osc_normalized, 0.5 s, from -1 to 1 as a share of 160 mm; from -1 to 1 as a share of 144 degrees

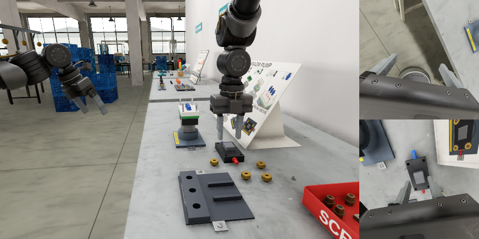R 563 -299 65, 0 0 -100, 64 -77 0, 44. L 426 158 111, 40 -12 -91, -3 -99 11, 110. Base. Camera -7 -512 298, 79 54 -29, 56 -83 -2

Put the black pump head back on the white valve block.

[0.001, -0.001, -0.178, 0.000, 0.000, 0.000, 0.20, 0.000, 0.000, 0.000, 0.000, 0.000, 0.000, -1.00, 0.000, 0.000, 0.000]
